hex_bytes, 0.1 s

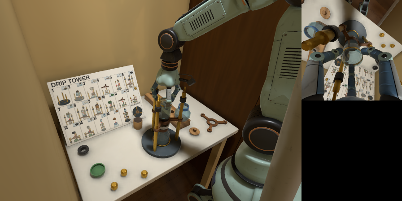R 77 416 606, 0 100 0, -83 0 -56, 51, tips 0 -33 146, 29 17 146, -29 16 146. Base. Camera 659, 2 56 83, 100 -4 0

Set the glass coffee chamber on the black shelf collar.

7FF80081E800800800BE2800800800800800800800800800800800800
